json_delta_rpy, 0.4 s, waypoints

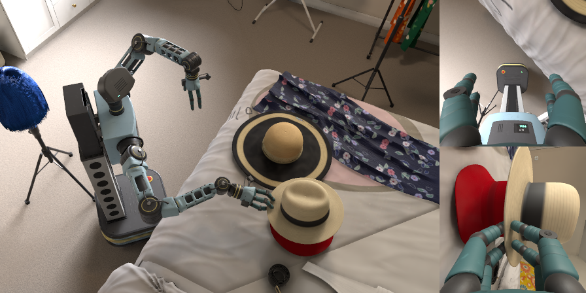R 574 -618 979, 82 -55 -18, 15 -10 98, 0, tips 19 -8 131, 19 4 128, -19 5 129, -19 -8 132. L 412 -1 1051, 0 0 -100, 0 -100 0, 112, tips 19 66 131, 19 -66 131, -19 -66 131, -19 66 131. Camera 71 -1253 2389, 22 56 -80, 95 -32 4

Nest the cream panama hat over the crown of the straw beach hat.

{"right": {"position": {"x": -24.0, "y": 5.5, "z": -1.2}, "rotation": {"roll": 0.4, "pitch": 0.6, "yaw": -0.6}, "thumb": {"thumb_x": 0.0, "thumb_y": 28.0, "thumb_z": -17.0}, "index": {"index_x": 0.0, "index_y": -35.0, "index_z": -31.0}, "middle": {"middle_x": 0.0, "middle_y": -35.0, "middle_z": -29.0}, "ring": {"ring_x": 0.0, "ring_y": 38.0, "ring_z": -30.0}}, "left": {"position": {"x": -0.4, "y": -0.1, "z": 0.2}, "rotation": {"roll": -0.1, "pitch": -0.1, "yaw": 0.0}}}
